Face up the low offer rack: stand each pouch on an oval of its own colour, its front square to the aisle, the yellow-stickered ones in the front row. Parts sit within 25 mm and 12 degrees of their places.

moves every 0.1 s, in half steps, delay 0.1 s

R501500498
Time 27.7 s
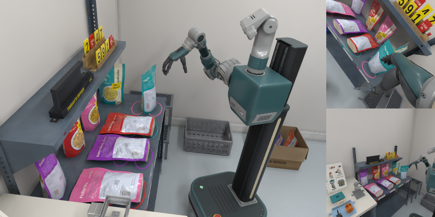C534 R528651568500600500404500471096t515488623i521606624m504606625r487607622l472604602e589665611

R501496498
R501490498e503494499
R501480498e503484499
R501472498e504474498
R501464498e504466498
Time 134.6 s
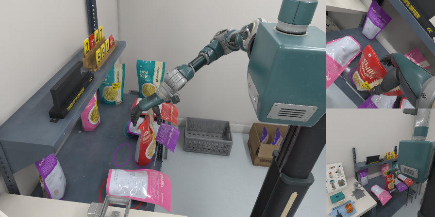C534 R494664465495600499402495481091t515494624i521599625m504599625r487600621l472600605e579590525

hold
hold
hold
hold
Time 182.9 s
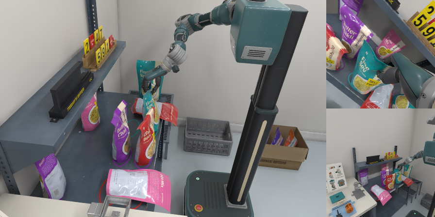C534 R497654514495600499401495489001t518547621i522563627m504562626r488566621l473583609e539596600

hold
hold
hold
hold
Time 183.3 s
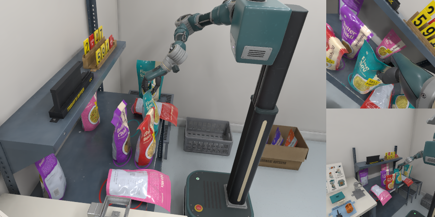C534 R497654514495600499401495489000t518547621i522563627m504562626r488566621l473583609e539596600

hold
hold
hold
hold
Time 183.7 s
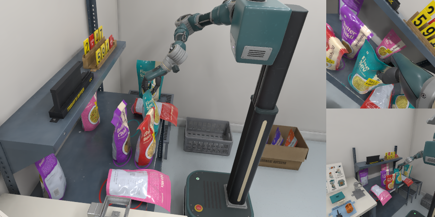C534 R497654514495600499401495489000t518547621i522563627m504562626r488566621l473583609e539596600

hold
hold
hold
hold
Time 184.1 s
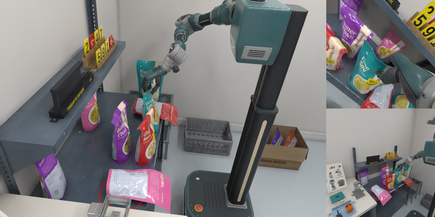C534 R497654514495600499401495489000t518547621i522563627m504562626r488566621l473583609e539596600

hold
hold
hold
hold
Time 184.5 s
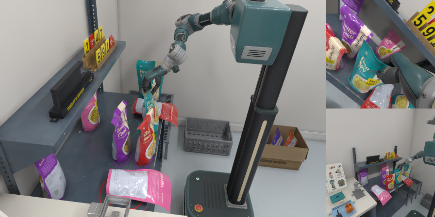C534 R497654514495600499401495489001t518547621i522563627m504562626r488566621l473583609e539596600

R498500499500496500500
R496506500502492501500
R493514500502490501500
R497518498500492500500
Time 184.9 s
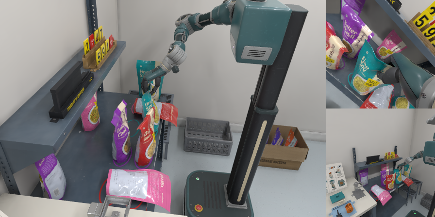C534 R497655514495600500401495486000t518547621i522562627m504562626r488566621l473583609e539595600

R501520498
R504520500
R509516501
R514512504
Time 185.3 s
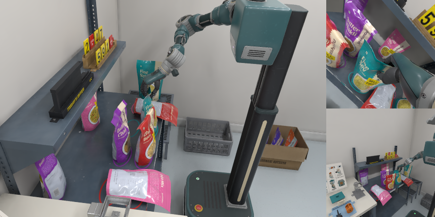C534 R496660515495600500402495483000t517547621i522562627m504562626r488566621l473583609e540597600

R520508505
R524504507
R520502505
R517502503
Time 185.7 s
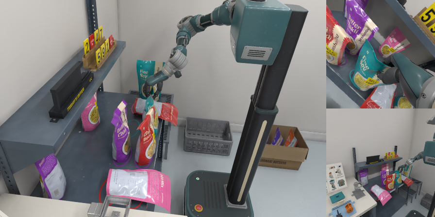C534 R500662516495600499402495483000t517547622i522562627m504562626r488566621l473583609e542598602

hold
R506498499
hold
hold
R501506498
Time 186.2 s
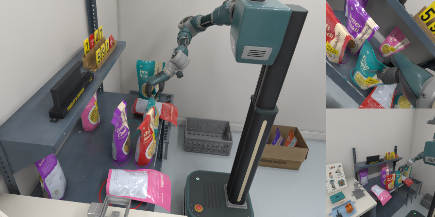C534 R501662517495600499402495483000t517547622i522562627m504562626r488566621l473583609e544598602

R501512498e499498502
R504512498500498500500
hold
hold
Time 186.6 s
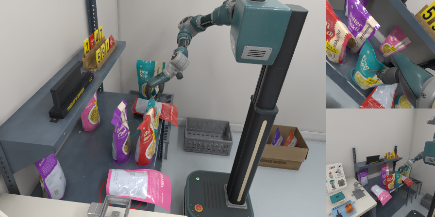C534 R501664517495600499402495483000t518546622i521562627m504562626r488566621l473583609e543598602

hold
R501498498
hold
hold
hold
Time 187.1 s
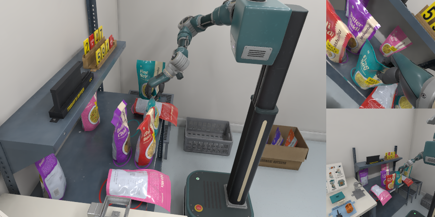C534 R501664517495600499402495483000t518546622i521562627m504562626r488566621l473583609e543598602

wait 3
Rt498493501i499497498r500494500l499486501
Rt496478503i499503498m500504499r499500500l499487501
R506500499t496470502i500511498m500511499r500507500l500495500
R510500499t498473501i500517499m500515500r500514500l501507499
R512500500t500483500i500518500m500516500r501512500l501513499
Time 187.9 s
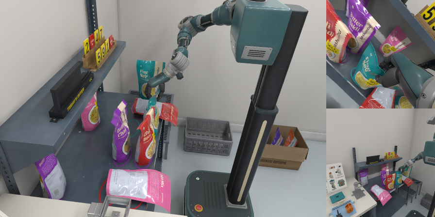C534 R501664517495600499402495483023t515527624i521565625m504566625r487566622l472571610e544598602

R512498500t501488500i500517501m500516501r500514500l500516499
Rt501487500i500516501m500517500r500516500l501513498
Rt500485500i500516500m500517500r500519500l501511497
Rt500488500i500511500m500512500r500514500l500509496
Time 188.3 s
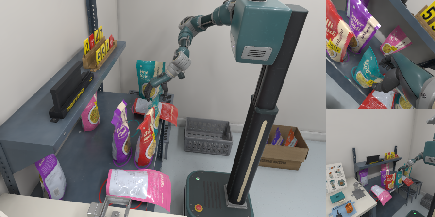C534 R503664517495600499402495483066t515506625i521588626m504587626r487585622l472590609e544599603

R501500498r500509500l499507497
Ri500502500l499505498
hold
hold
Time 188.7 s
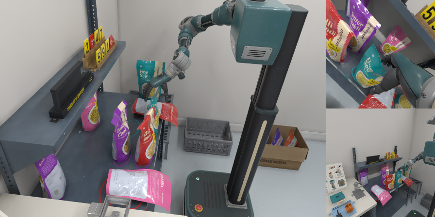C534 R503664517495600499402495483090t515494625i521599626m504599626r487600622l473596606e544599603

hold
hold
R502502497
hold
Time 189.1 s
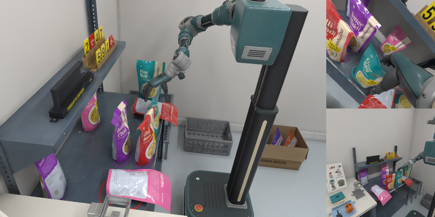C534 R503664517495600499402495483090t515494625i521599626m504599626r487600622l472599605e544599603

hold
hold
hold
R501476498t500498500i500503500m500503500r500503500l500502499
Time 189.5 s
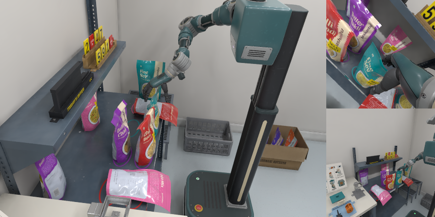C534 R503664517495600499402495483090t515494625i521599626m504599626r487600622l472599605e544599603

R501450498t500494498i500507498m500508499r500507500l500505497
R500422500499502502500e491464515
R501410506t500497499i500503499e491456518
R504424524499504502500e507456530
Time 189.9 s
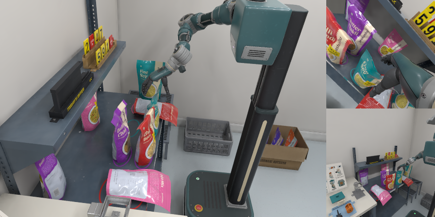C534 R503654517494600499402494483096t515488623i521606624m504606625r487607622l473602604e543595604

R506454548500508504500
R509502578500514507500
R509538600501518510500
R513564613501520510500e597490557
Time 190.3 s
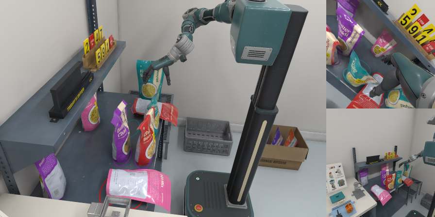C534 R504648529491600499401491490096t515488623i521606624m504607625r487607622l473602604e549589612

R517572614501518514500e595486549
R532578597502516520500
R553582575503514525500
R577582543502508534500
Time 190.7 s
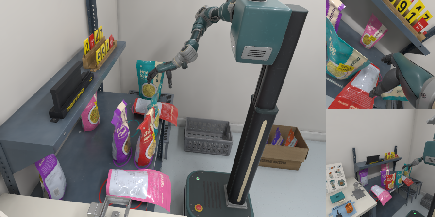C534 R508662550480598500402480503096t515488623i521606624m504607625r487607622l473602604e568587621

R594580518503504542500
R606582499505500545500e542572477
R607586493506500548500e531588461
R591590490504498547500e523596446
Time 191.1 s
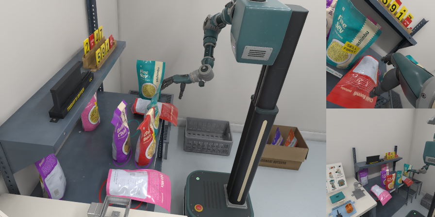C534 R525678554453588503412453505096t515488623i521606624m504607625r487607622l473602604e579598620

R571594492502498543500e523596436
R544594494501498536500e516592428
R528596496502500532500e513588421
R515594498504500528500
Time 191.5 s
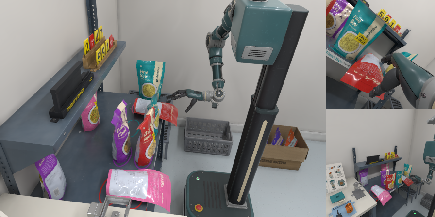C534 R537696553430571503429430504096t515488623i521606624m504607625r487607622l473602604e584617608

R512592500503500525500
R509574501504502521500
R509556501502502515500
R504532500502502508500
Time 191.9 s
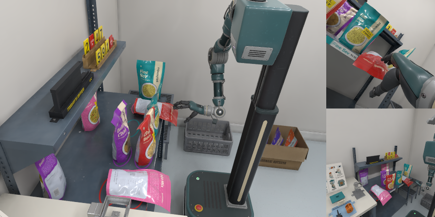C534 R539712552418558504442418504096t515488623i521606624m504607625r487607622l473602604e587632590

hold
hold
hold
R500500500
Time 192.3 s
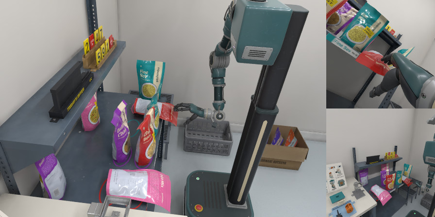C534 R539715552417556505444417504096t515488623i521606624m504607625r487607622l473602604e588636584

hold
R500500500
hold
R500500500
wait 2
R494498499
R487496499
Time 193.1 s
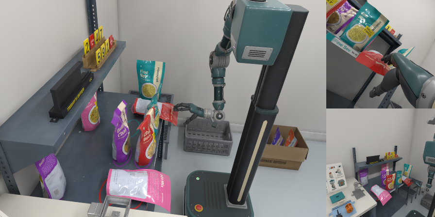C534 R539715553417556505444417503096t515488623i521606624m504607625r487607622l473602604e588636584

R475494499
R469492500501502503500
R464490501
R464490501
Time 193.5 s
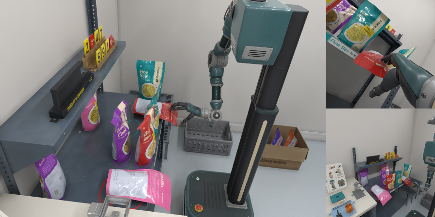C534 R534714553417555506445417504096t515488623i521606624m504607625r487607622l473602604e586635585

R462490500499502502500
R465492500
R473494498m500500501
R481494500
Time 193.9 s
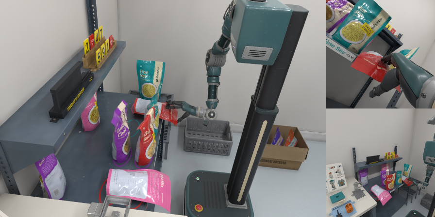C534 R526712553416554506446416505096t515488623i521606624m504606625r487607622l473602604e583634586

R488496500m501500501
hold
hold
hold
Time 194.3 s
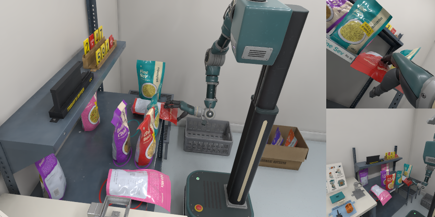C534 R525712553416554506446416505096t515488623i521606624m504606626r487607622l473602604e582634586

Rt500516501i500497500m500490500r500494500l500491504
Rt499524502i501488503m499483501r499483503l497493504
Rt499537502i502483504m499483501r498483503
Rt500536497i503484502m499487501r499483501
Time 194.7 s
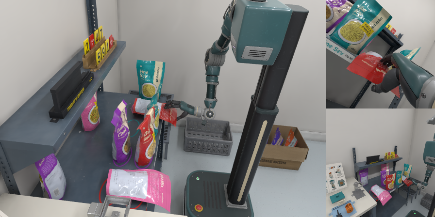C534 R524712553416554506446416505075t514507625i522598626m504596626r487596624l471593608e582634586

Rt503534495i501483502m499488501r500483500l499500500
Rt505531492i500484501m500488501r501484499
Rt504523492m500488500r501484498
Rt503515494i499485499m500487499r501487497
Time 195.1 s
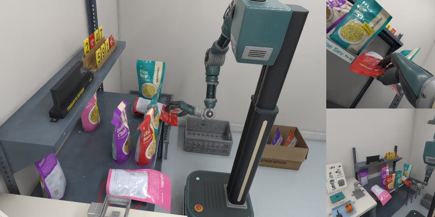C534 R524711553416554506446416505022t517546621i523582629m503585628r486577624l470592608e582634586

Ri499485499m500487499r501490497l500502499
Ri499485499m500487499
Ri499487499m500487499
Ri499486499m501487498l499503499
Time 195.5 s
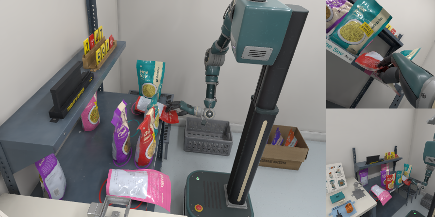C534 R524711553416554506446416504007t518553618i523575629m503575628r487569622l471591609e582634586

Ri499486498m501486497
R503500499i499485498r500497500
R500490500500502496500i499484497m500489497l500500499e491488515
R497474501501502491500i499484497l500499500
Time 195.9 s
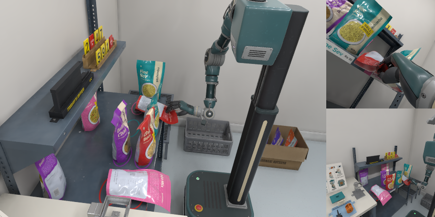C534 R524711553416554506446416504002t519553618i522571629m504569628r487567622l470594608e582634587

R493456503501502487500i499484497l501497501
R490440505500500484500l502493502
R482430506499500483500l502494501
R478424505497500482500
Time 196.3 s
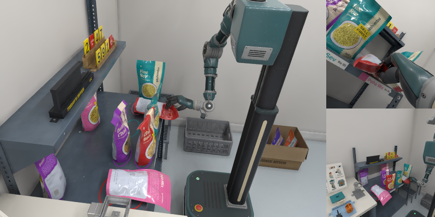C534 R522702555422562507438421505000t518552619i523566628m504563627r487565622l471588609e580627596

R470420507497500477500l501497500e486426569
R462420512498500473500l501496500e484418568
R454420514497502467500e486414564
R447420514496502465500l500499500e491412558
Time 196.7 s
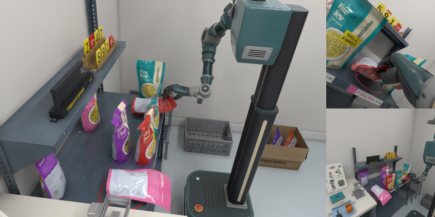C534 R516687557434575506425434506000t516550619i523564628m504564627r487565622l473583609e577613610

R442418514496500465500e491414549
R439422512496500465500e489418540
R433430510495500466500t503509496e485430528
R428436507495500466500e477440519
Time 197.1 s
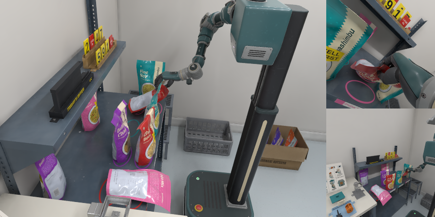C534 R505673560455589505411455508000t516549620i522562628m504564627r487565622l473583609e575596620

R423444507495500466500e468448511
R422448504495500466500
R424456505498498466500
R425462503498498466500
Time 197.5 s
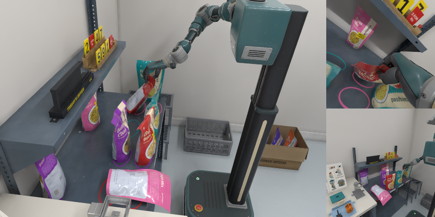C534 R491663562477597502403477508000t515549620i522562628m504563627r487565622l473583609e569586622

R430470504497496467500
R437476504495496469500
R451482503497496475500e452472482
R467486501499496483500e463480484
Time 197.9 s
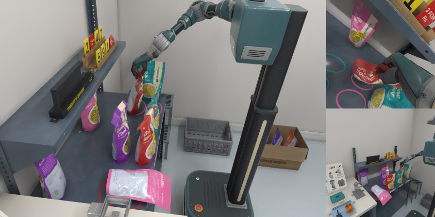C534 R477658563500600500400500505000t515549620i522562628m504564627r487565622l473583609e558580620

R484492500499498490500e481486493
R497496498499500497500
hold
hold
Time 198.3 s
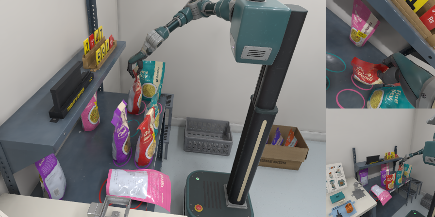C534 R474657564506600500400506503000t518549620i522562628m504561626r487565622l473583609e553577618

hold
hold
hold
hold
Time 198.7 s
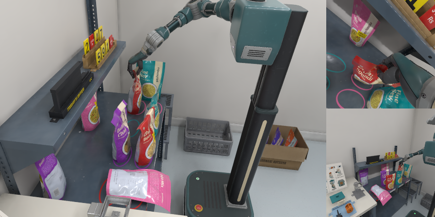C534 R474657564506600500400506504000t518550619i523564628m504561626r487565622l473583609e553577618

hold
hold
hold
hold
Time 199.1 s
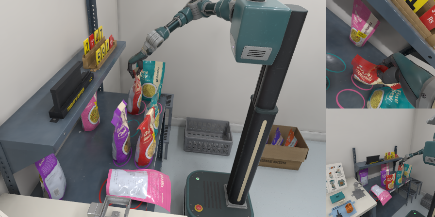C534 R474657564506600500400506504000t520550620i522564628m504560626r487565622l473583609e553577618

hold
hold
hold
hold
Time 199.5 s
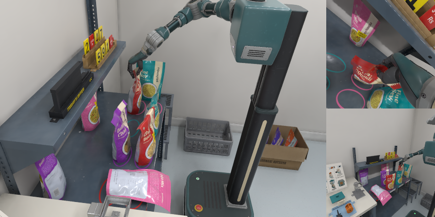C534 R474657564506600500400506504000t520550620i522564628m504560626r487565622l473583609e553577618

hold
hold
Ri499490497
hold
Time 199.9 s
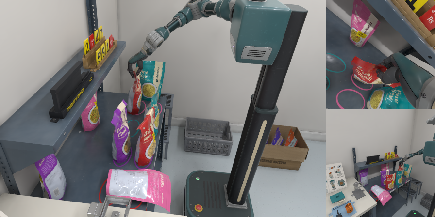C534 R474657564506600500400506504000t521551619i522565628m504561626r487565622l473583609e553577618

hold
hold
hold
hold
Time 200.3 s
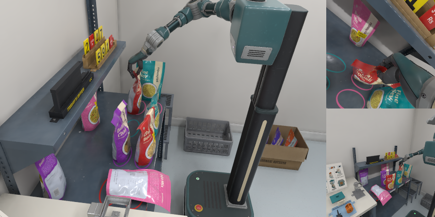C534 R474657564506600500400506504000t518549620i522563628m504560626r487565622l473583609e553577618

hold
hold
hold
hold
hold
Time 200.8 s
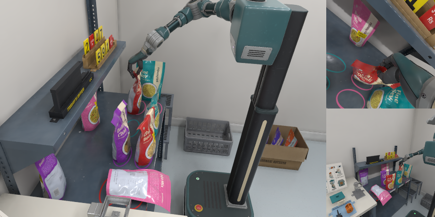C534 R474657564506600500400506504000t518549620i522563628m504560626r487565622l473583609e553577618

hold
R499500494501500503500
R494504494500500507500
R493506493499500509500
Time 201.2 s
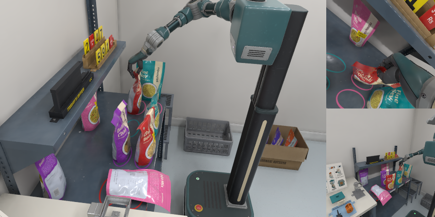C534 R474657564505600500400505504000t519550620i522563627m504561626r487565622l473583609e553577618

R493506493499500509500
hold
R500500496501500503500
hold
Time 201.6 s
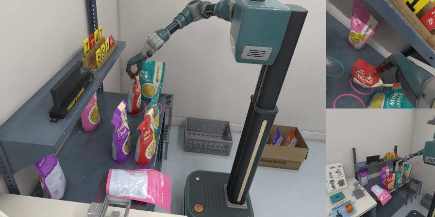C534 R472658563500600500400500504000t517550620i522562627m504561626r487565622l473583609e553579617

hold
hold
hold
hold
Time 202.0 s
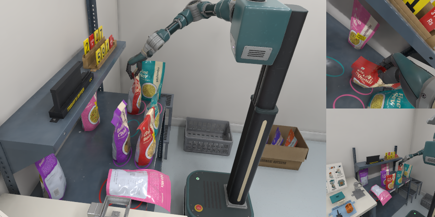C534 R472658563500600500400500504000t516551619i522564628m504561626r487565622l473583609e553579617

hold
hold
R504496498501500503500t499479506i499496497m500500499r500496500l499485501
Rt499468507i498502497m500506499r500502500l499488501
